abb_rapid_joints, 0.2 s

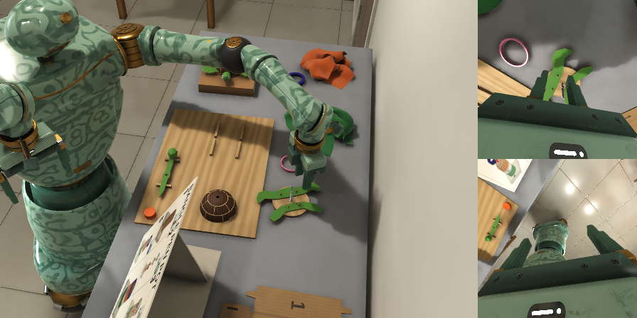R joints 146 44 -87 114 -102 131 -153, 430 -180 235, 0 0 -100, 0 -100 0, 110. L joints 121 32 -104 46 139 -111 115, 701 342 59, -1 -1 -100, 91 -41 -1, 36. Torso joints 138. Base. Camera 1206 -338 1047, -50 45 -74, 68 74 0
T_ROB_R: MoveAbsJ [145.6,44.4,-87.1,114.1,-101.8,130.9,-152.7], vmax, fine, tool0;
T_ROB_R: g_MoveTo 110.0;
T_ROB_L: MoveAbsJ [120.7,31.9,-104.5,46.4,139.1,-110.6,115.1], vmax, fine, tool0;
T_ROB_L: g_MoveTo 36.0;
Set_torso [137.9];
Set_base [0.0,0.0,0.0];

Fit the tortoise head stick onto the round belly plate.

T_ROB_R: MoveAbsJ [145.5,44.4,-87.1,114.1,-101.8,130.9,-152.7], vmax, fine, tool0;
T_ROB_L: MoveAbsJ [123.7,32.4,-103.1,48.2,141.6,-116.1,112.2], vmax, fine, tool0;
Set_base [-0.1,0.2,0.0];
